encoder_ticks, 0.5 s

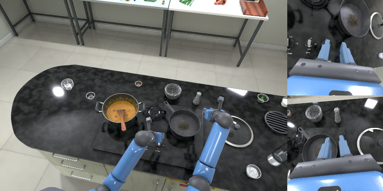R joints 16 46 77 19 -80 157, 791 -347 1079, 72 13 -68, 18 -98 1, 26. L joints -30 27 100 0 -87 -150, 616 -92 999, 55 -32 -77, -10 -94 32, 32. Torso joints 650. Base. Camera 104 -90 1959, 63 12 -77, 20 -98 1
2231,2570,2928,2264,1140,3838,26,1709,2359,3184,2049,1053,339,32,650,0,0,2048

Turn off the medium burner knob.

done
